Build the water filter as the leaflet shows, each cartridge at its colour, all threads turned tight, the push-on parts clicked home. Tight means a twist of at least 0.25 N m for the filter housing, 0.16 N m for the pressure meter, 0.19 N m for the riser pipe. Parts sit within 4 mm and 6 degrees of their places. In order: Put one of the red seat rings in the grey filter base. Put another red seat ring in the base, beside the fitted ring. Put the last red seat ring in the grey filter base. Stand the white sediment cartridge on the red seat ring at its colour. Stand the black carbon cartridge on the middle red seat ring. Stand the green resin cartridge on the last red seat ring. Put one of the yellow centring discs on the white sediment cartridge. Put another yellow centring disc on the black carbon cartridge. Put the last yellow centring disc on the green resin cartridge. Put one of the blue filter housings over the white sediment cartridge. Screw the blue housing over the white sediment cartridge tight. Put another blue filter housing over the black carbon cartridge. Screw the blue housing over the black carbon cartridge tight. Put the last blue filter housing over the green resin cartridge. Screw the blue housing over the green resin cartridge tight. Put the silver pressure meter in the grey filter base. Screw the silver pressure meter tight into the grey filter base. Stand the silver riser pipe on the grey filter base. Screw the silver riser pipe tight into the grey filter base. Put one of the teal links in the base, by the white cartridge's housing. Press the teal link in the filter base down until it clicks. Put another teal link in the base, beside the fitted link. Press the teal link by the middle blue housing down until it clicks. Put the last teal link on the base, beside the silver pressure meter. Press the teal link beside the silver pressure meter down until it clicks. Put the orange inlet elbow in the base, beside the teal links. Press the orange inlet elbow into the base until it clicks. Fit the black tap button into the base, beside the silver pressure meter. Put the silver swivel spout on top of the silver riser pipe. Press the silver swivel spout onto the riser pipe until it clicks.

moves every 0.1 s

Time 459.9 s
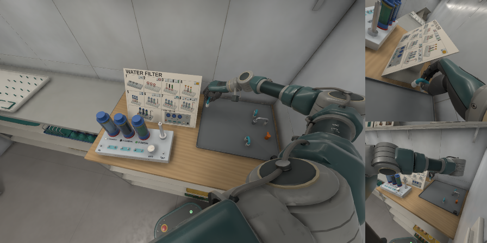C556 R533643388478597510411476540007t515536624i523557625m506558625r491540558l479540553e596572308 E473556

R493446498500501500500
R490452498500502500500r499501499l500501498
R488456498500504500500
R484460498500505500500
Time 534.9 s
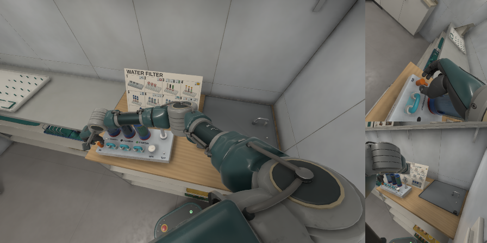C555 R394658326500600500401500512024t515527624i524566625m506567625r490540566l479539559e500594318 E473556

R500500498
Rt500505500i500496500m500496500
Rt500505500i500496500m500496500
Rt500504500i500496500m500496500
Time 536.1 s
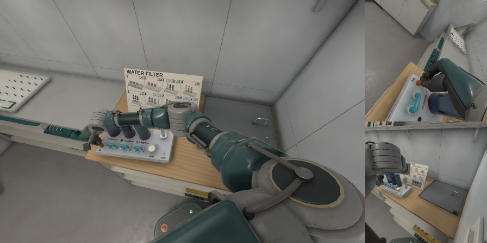C555 R394659326500600500401499512000t515542625i524552625m506552625r490540566l479539559e500594318 E473556

R500506499t501515495m499495497r500500497l501500497
R501508499t500504499i500499500m500499500r500500497l501500497
R502510499t501507498i500498499m500497499r500500497l500500498
R502512500r500500497l500501498
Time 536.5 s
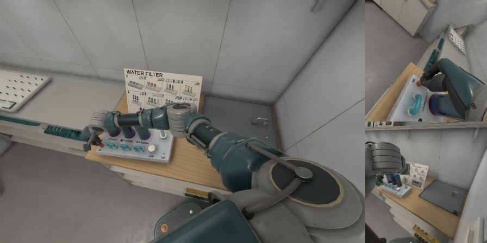C555 R393660326498600501401498512000t515543625i523551625m506551625r490540562l479539556e499595318 E473556

R502514500r500501498
R502516499
R502518499r500501500l500500501
R498501500500500500500r500500501
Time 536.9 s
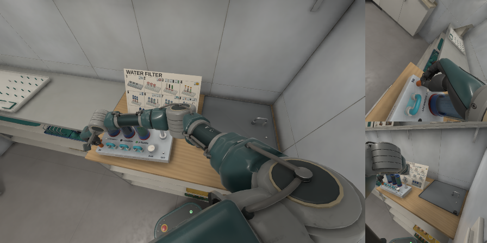C555 R392660327498600501401498512000t515543625i524550624m507551625r490541561l479540555e497595318 E473556

hold
hold
hold
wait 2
R499499499
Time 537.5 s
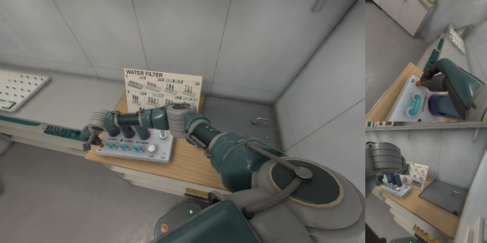C555 R393659327498600500401498512000t515542625i524551625m507551625r490541562l479540556e499595318 E473556

R499496499
R499492499
R500491498t500504498i499499499m499499499
R501493498r500500499
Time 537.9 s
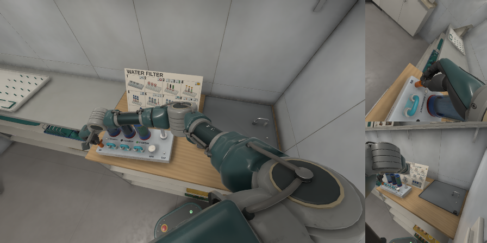C556 R393657326498600501401498512000t515544625i524552625m507552625r490541562l479540556e500594318 E473556

Rl500500499
hold
Ri500498500
hold
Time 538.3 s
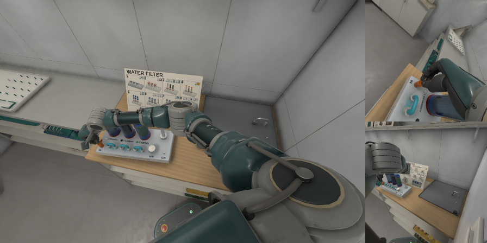C555 R393657326498600501401498512000t515543624i524552625m506552625r490541561l478540555e500594318 E473556

R501496498t500502499i500499500m500501500
R502489498t500491501i501509501m501510501r500500502l501500502
R508481496t500480500i501520501m500514500r500500504l501499504
R519476491500498500500t500477500i501523500m500520500r500500505
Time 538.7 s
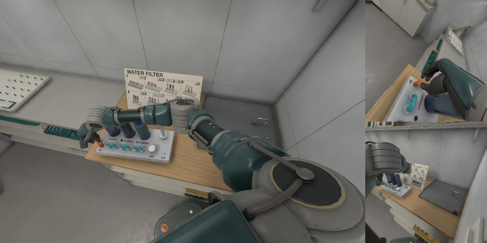C555 R395653326498600501401498512009t515536625i525561626m506560625r490541563l479540557e502593320 E473556

R530473487500496499500t500483500i499514499m500515500r500500502
R537472486500493499500r500500502l500500501e536489519
R541473489499491499500
R543474495499490498500
